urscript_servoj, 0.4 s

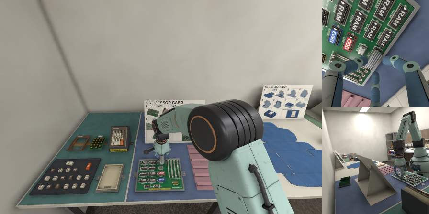R joints -21 32 95 -5 45 25, 473 189 52, -1 0 -100, 100 -1 -1, 35, tips 0 -25 146, 22 13 147, -22 13 147. Torso joints 246. Base. Camera 63 207 690, 83 -3 -56, -4 -100 0
servoj([-0.3659, 0.5640, 1.6569, -0.0827, 0.7811, 0.4287])
rq_move(193)
set_thumb([0.000, -0.025, 0.146])
set_index([0.022, 0.013, 0.147])
set_middle([-0.022, 0.013, 0.147])
set_torso([0.246])
set_base([0.000, 0.000, 0.0000])

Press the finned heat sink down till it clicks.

servoj([-0.3690, 0.5561, 1.6726, -0.0842, 0.7736, 0.4332])
rq_move(236)
set_thumb([0.000, -0.014, 0.147])
set_index([0.011, 0.006, 0.147])
set_middle([-0.011, 0.007, 0.147])
